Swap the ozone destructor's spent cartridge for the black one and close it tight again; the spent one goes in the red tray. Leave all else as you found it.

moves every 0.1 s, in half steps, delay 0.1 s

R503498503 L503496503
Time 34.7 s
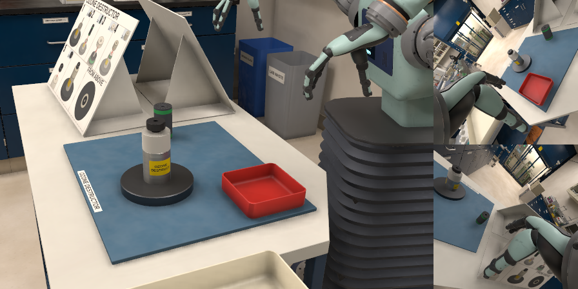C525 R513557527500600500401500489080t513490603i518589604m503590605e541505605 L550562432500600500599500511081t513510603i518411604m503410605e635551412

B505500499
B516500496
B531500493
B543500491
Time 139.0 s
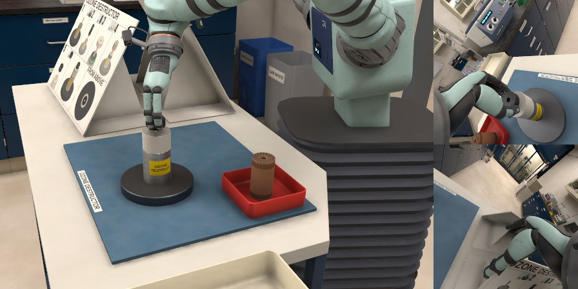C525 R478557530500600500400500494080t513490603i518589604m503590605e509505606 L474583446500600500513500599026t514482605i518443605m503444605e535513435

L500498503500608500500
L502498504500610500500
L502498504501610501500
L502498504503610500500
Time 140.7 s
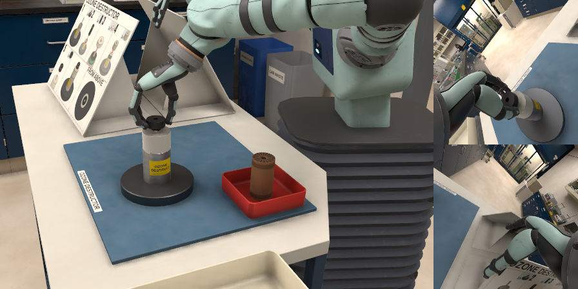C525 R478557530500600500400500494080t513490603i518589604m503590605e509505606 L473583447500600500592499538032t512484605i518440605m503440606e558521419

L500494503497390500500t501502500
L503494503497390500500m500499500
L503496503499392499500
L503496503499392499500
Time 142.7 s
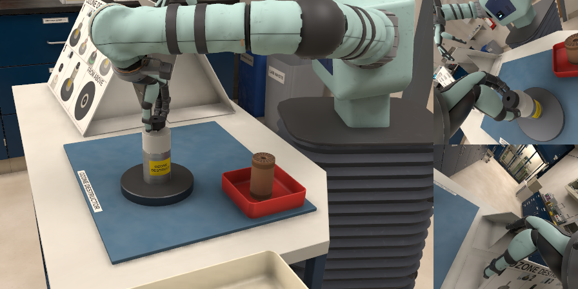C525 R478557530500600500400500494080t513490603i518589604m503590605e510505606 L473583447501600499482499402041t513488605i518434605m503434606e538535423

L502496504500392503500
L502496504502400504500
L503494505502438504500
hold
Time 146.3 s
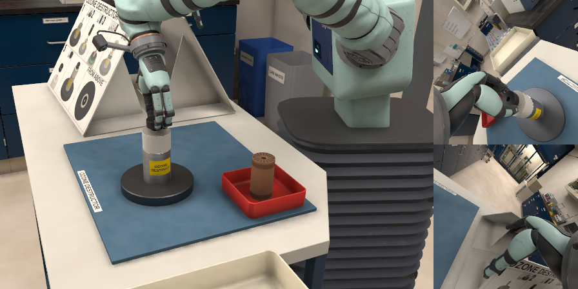C525 R478557530500600500400500494080t513490603i518589604m503590605e509505606 L474583447500600500460500592026t512480604i517441605m503442606e528515440

L502496504500610503500
L503496503501610501500
L503496503500610500500
L503496503501608501500
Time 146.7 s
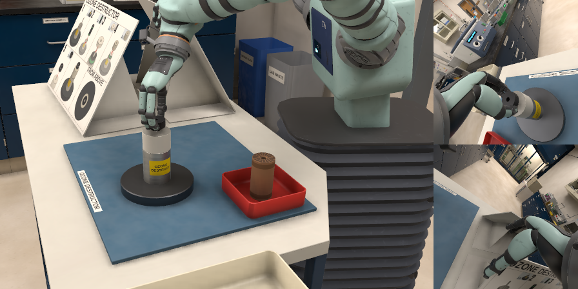C525 R478557530500600500400500494080t513490603i518589604m503590605e509505606 L473583447501600500541500591026t511480604i517441605m503442606e542514429

L503496503501610501500
L503498503501610501500
L503496503501602501500
L501496501501562501500
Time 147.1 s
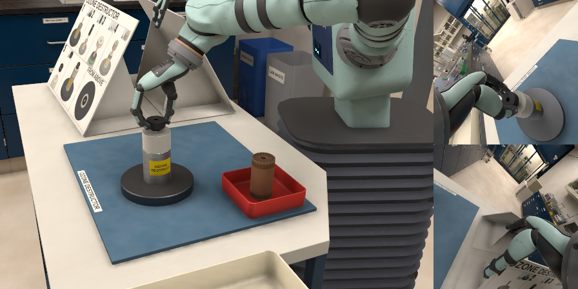C525 R478557530500600500400500494080t513490603i518589604m503590605e509505606 L474583447501600499595499531026t511481604i517441605m503442606e559522418

L501496501501520501500t502481495i500513497
L500496503501504501500
hold
hold
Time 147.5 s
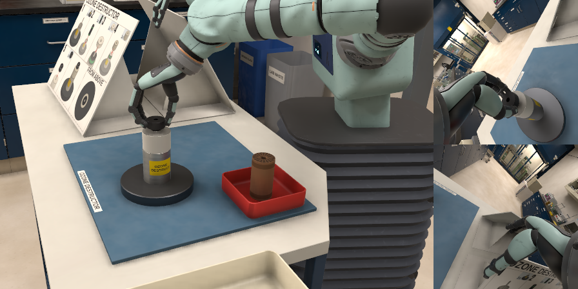C525 R478557530500600500400500494080t513490603i518589604m503590605e509505606 L473583447500600500600500504026t511481604i518442605m503443605e563524416

L503496503500498500500t502484496i500510497m501506498
L503496503500496500500t500495499i500503499m500502499
L503496503500496500500t500501500i500499500m500499500
L503496503500488500500t500501500m500499500
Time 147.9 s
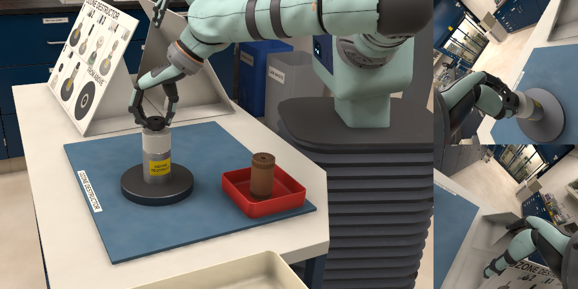C525 R478557530500600500400500494080t513490603i518589604m503590605e509505606 L473583447500600500600500505027t511482604i518442605m503442605e563524416

L503498503500452500500t500501500i500498500m500498500e474482514
L503498503500414500500t500502500i500498500m500498500
L500496503500394500500t500505500i499494500m500493500
L500496503499390499500t501505500i499494500m500493499
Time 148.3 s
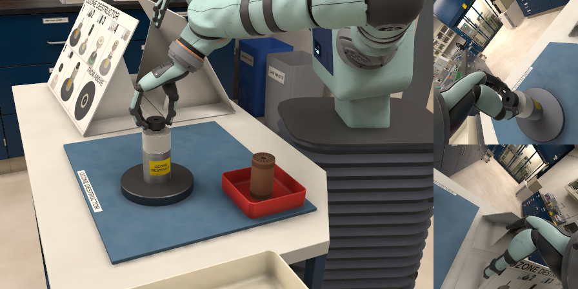C525 R478557530500600500400500494080t513490603i518589604m503590605e509505606 L474583447500600501592500539032t511484604i518439605m503440606e558521419

L503496503497392500500t501503500i500496500m500495500
L503496503497392500500t501501500i500499500m500499500
L503496503499390499500t501500500
L503496503499390499500
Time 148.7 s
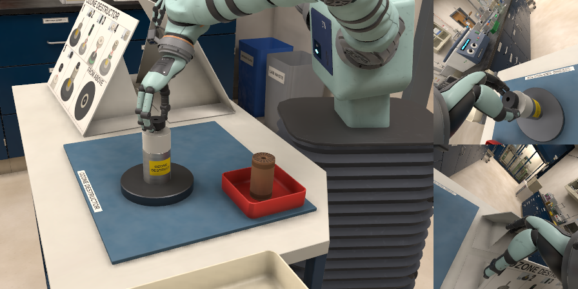C525 R478557530500600500400500494080t513490603i518589604m503590605e509505606 L473583447500600501534500594042t512488604i518434605m503433605e541515429

L502496504499392499500
L502496504500392500500
L503498503499392501500
L503498503499394499500
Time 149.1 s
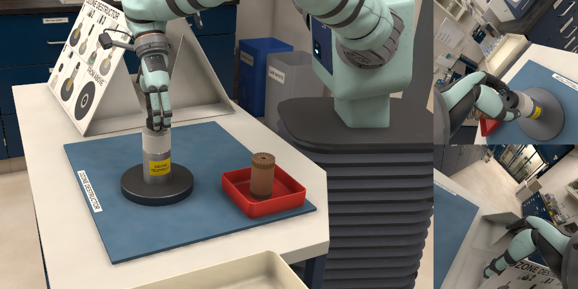C525 R478557530500600500400500494080t513490603i518589604m503590605e510505606 L473583447500600501452499588041t512488604i517434605m503434605e527515440

L503496503500394500500
L501496501500394500500
L503498500500394500500
L504498501500394500500
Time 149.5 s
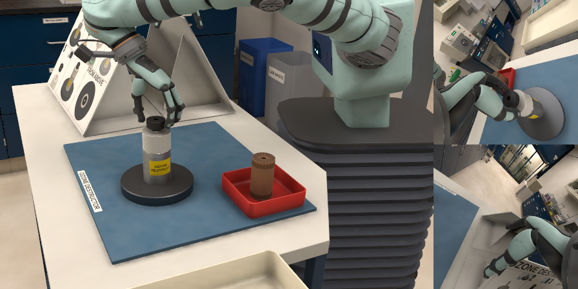C525 R478557530500600500400500494080t513490603i518589604m503590605e510505606 L473583447500600500403500525041t512488604i517434605m503434605e521522444

L504498501500394500500
L504498501500394500500
L504498501500394500500
L504498501500394500500
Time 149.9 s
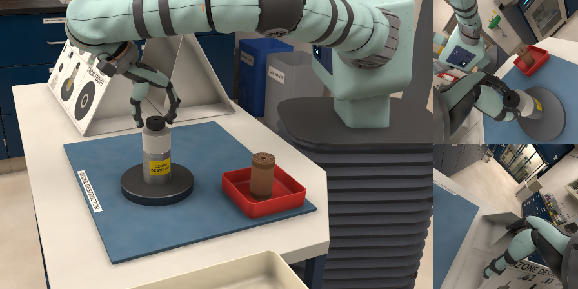C525 R478557530500600500400500494080t513490603i518589604m503590605e510505606 L473583447500600500421500438041t512488604i517434605m503434605e526533432

L504496501499392501500
L503496503500392503500
L502496504500392503500
L503496503500392503500
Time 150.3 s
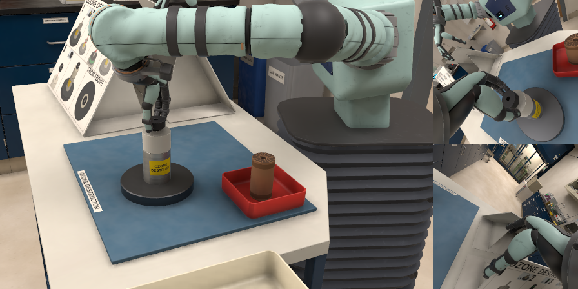C525 R478557530500600500400500494080t513490603i518589604m503590605e509505606 L474583447501600499492499400041t512488604i517434605m503434605e543536419

L503496503500392503500
L502494504500400503500
L500494506502438504500
hold
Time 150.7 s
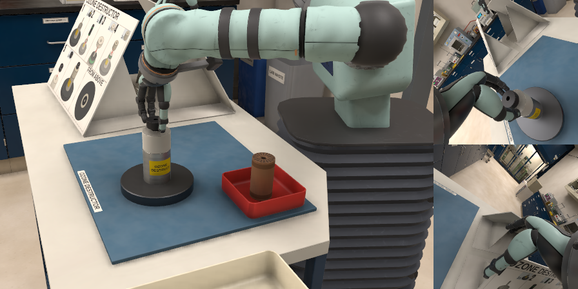C525 R478557530500600500400500494080t513490603i518589604m503590605e509505606 L474583447501600499558499419041t512488604i517434605m503434605e556534415

hold
L502498504500500500500
hold
hold
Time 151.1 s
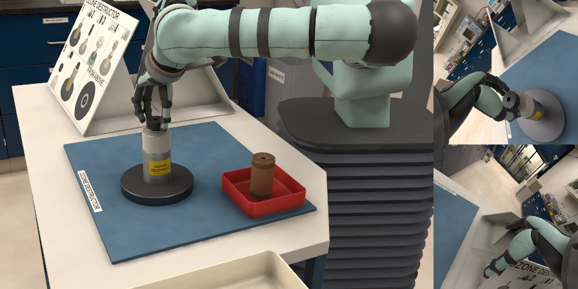C525 R478557530500600500400500494080t513490603i518589604m503590605e509505606 L473583447500600500566500425041t512488604i517434605m503434605e558534414

Lt500497500i500503500m500503500
Lt500495500i500505500m500505500
Lt500495500i500505500m500505500
Lt500495500i500505500m500505500
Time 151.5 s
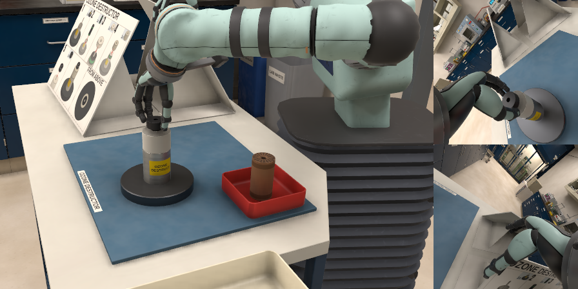C525 R478557530500600500400500494080t513490603i518589604m503590605e509505606 L474583447500600500565500424035t513485604i517437605m503437605e558533414

Lt500501500i500505500m500505500
Lt500501500i500505500m500505500
Li501500500m500506500
Lt500495499i500502499m501501499
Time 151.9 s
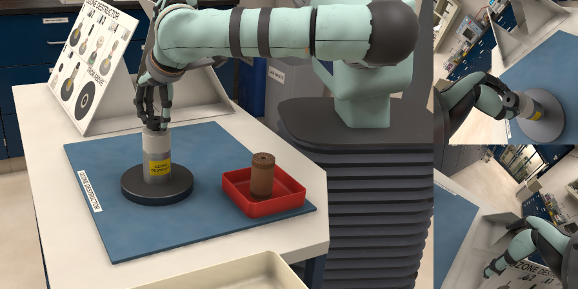C525 R478557530500600500400500494080t513490603i518589604m503590605e509505606 L473583447500600500565500424031t513485605i517441606m503442606e558533414

Lt501486497i500507498m501502498
Lt501483497i499509498m500503498
L501496501500508500500t501485497m500505498e492496503
L501496501499546499500i500510498m500506498
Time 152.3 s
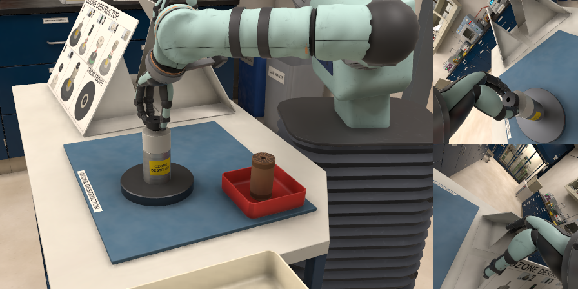C525 R478557530500600500400500494080t513490603i518589604m503590605e509505606 L474583447500600500565500424028t513483604i518442605m503442605e558534414

L501496501497586500500
L501498501500604500500t500485497i500512497
L501498501500608500500t500483496i499512496m500507498
L503496503500608500500t500481495i499514496
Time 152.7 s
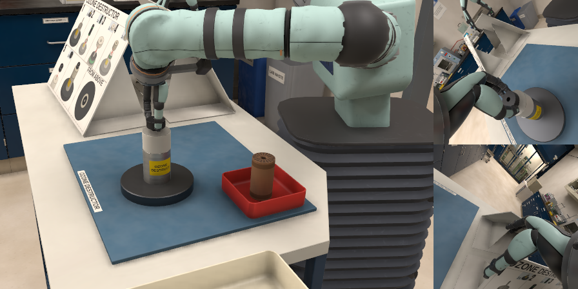C525 R478557530500600500400500494080t513490603i518589604m503590605e509505606 L474583447500600500517500401027t514482604i518442605m503443605e547535418

L503498503500608500500
L501498501499610501500m501507498
L500496503497608500500
L500496503497608500500
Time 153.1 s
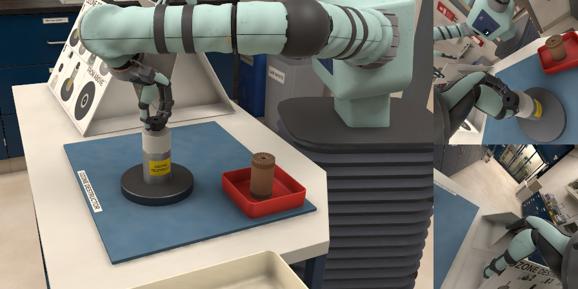C525 R478557530500600500400500494080t513490603i518589604m503590605e510505606 L474583447500600501431500427026t514481604i518442605m503443605e526533433

L500496503497608500500
L501496501497610500500
L501496501497610500500
L501496501497610500500
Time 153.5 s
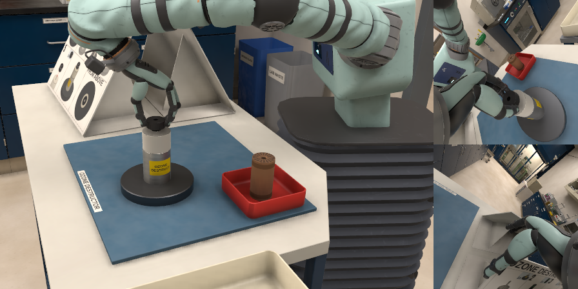C525 R478557530500600500400500494080t513490603i518589604m503590605e510505606 L474583447500600501400500490026t514481604i518441605m503443605e521527441

L501496501499610501500
L501496501499610501500
L500496503499610501500
L500496503499610501500
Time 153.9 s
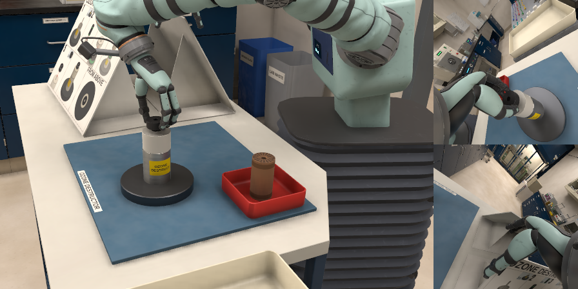C525 R478557530500600500400500494080t513490603i518589604m503590605e509505606 L474583447500600500425500566026t514481604i518441605m503443605e524518443

L500496503499610501500
L500496503501608501500
L500496503501608501500
L500496503501608501500
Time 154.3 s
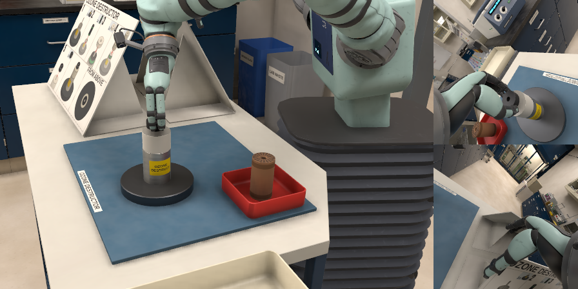C525 R478557530500600500400500494080t513490603i518589604m503590605e509505606 L474583447501600500498500600026t513481604i518442605m503443606e534514435

L502496504500608500500
L502496504500608500500
L502498504501608501500
L502498504503606500500
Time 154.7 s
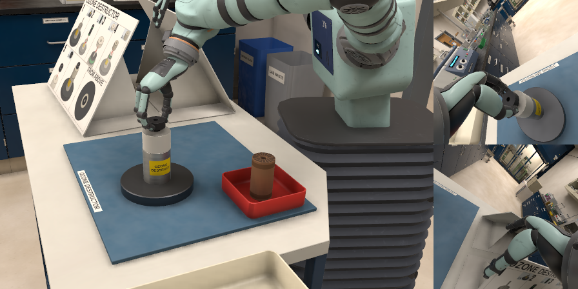C525 R478557530500600500400500494080t513490603i518589604m503590605e509505606 L474583447501600499573500569027t512481604i518442605m503443606e550518422

L502496504500600500500t500484496i499513496
L502496504500562503500t501482495i499514495
hold
Lt501484496i500512497m500506498
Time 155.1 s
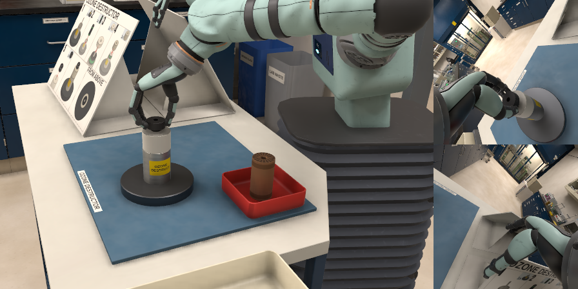C525 R478557530500600500400500494080t513490603i518589604m503590605e509505606 L473583447499600500600501509027t512482604i518442605m503443605e562524416

Lt501486497i500510498m500505498
Lt501488498i500508498m500504498
Lt500496499i499503499m500502499
L503496503500498497500t500501500i499500500m501500500
L503496503500496497500t500501500i500499500m500499500
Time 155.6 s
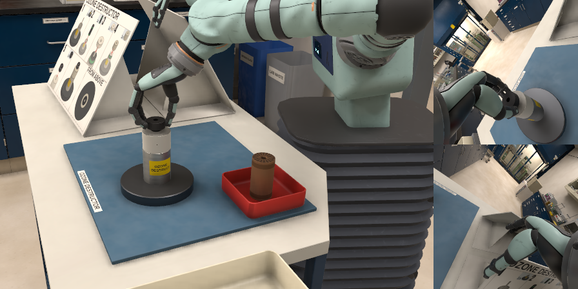C525 R478557530500600500400500494080t513490603i518589604m503590605e509505606 L473583447499600500600501508028t512483604i518442605m503443605e563524416

L503496503500488500500t500502500i500499500m500498500
L503498503500452500500t500502500i500498500m500498500e472486513
L503498503500414500500t500505500i500494500m500493500
L500496503499396501500t501503500i500493500m501492500
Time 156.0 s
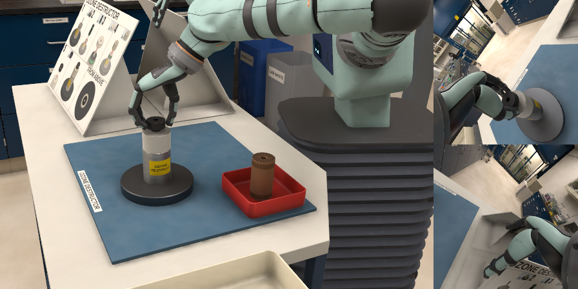C525 R478557530500600500400500494080t513490603i518589604m503590605e509505606 L474584447501600501597499525033t512485604i518439605m503440606e560523417

L500496503497390500500i500495500m500495500e417462552
L501496501499390499500i500499500
L501494501497392500500
L503496503497390500500m500501500
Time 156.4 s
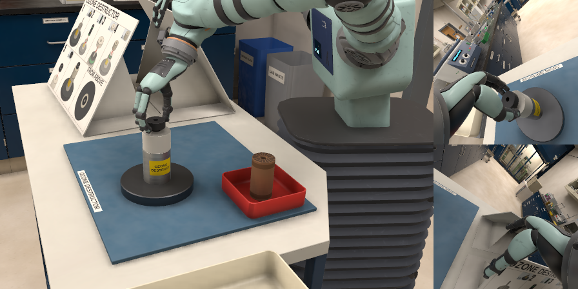C525 R478557530500600500400500494080t513490603i518589604m503590605e509505606 L473584447500600501541499591042t512488604i518434605m503433606e540515430

L503496503499390499500
L503496503500392500500
L503496503500394500500
L503496503499394499500
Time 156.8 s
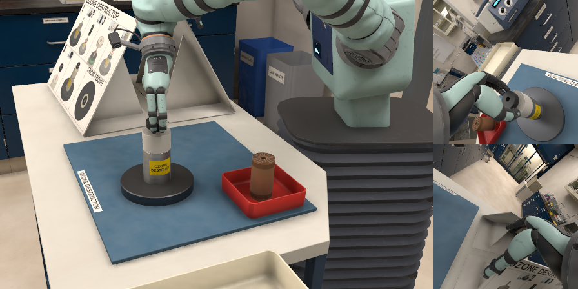C525 R478557530500600500400500494080t513490603i518589604m503590605e510505606 L474584447500600501460499592041t513488604i518434605m503434606e527516440

L503496503499394499500
L503496503500394500500
L501498501499394501500
L501498501500394500500
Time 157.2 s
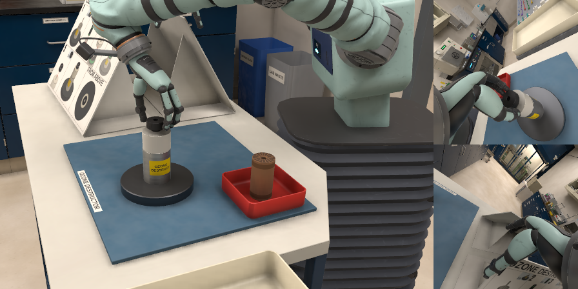C525 R478557530500600500400500494080t513490603i518589604m503590605e510505606 L474583447500600500409500543041t513488604i518434605m503434606e522520444

L504496501500394500500
L504498501500396500500
L504498501500396500500
L504498501500394500500
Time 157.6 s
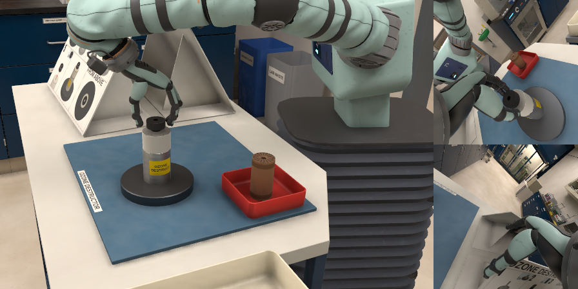C525 R478557530500600500400500494080t513490603i518589604m503590605e510505606 L473583447500600500407500464041t513488604i518434605m503434606e522529439

L504496501500394500500
L503496503500394503500
L503496503500392503500
L503496503501392501500
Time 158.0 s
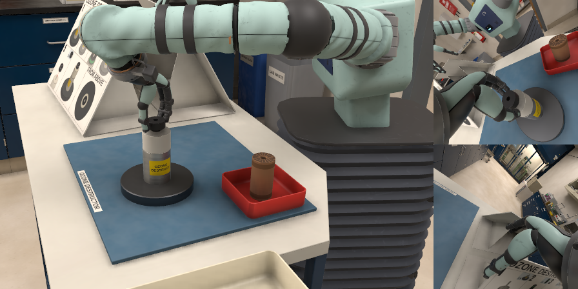C525 R478557530500600500400500494080t513490603i518589604m503590605e510505606 L473584447501600499462500408041t513488604i518434605m503434606e534536425

L503496503500392503500
L502496504499392501500
L503494505500400503500
L502494507502440504500
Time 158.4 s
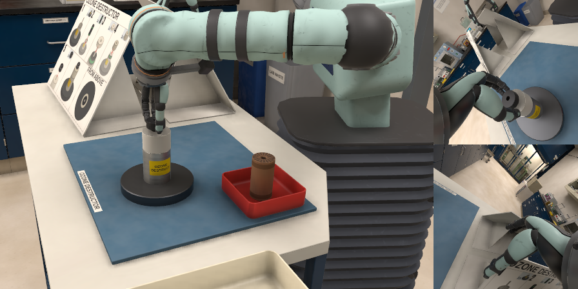C525 R478557530500600500400500494080t513490603i518589604m503590605e509505606 L474584447502600499542499409041t513488604i518434605m503434606e553535415

L502496507502480504500
L500498503
hold
hold
